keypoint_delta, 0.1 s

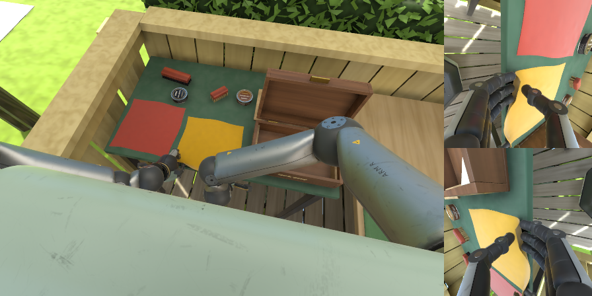R 17 765 273, 12 82 56, -17 57 -81, 9, tips 0 -15 145, 23 12 147, 0 12 147, -23 12 147. L -171 765 316, 13 82 56, 17 -58 80, 11, tips 0 15 145, 23 -13 147, 0 -13 147, -23 -13 147. Base. Head 12 64. Camera 795, 0 90 44, 100 0 0

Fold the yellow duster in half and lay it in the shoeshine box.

R500502499499505493502495507t500505500i500495500m500495500r500495500 L499502499499504493502494507t500495500i500505500m500505500r500506500 B500500500 E501500
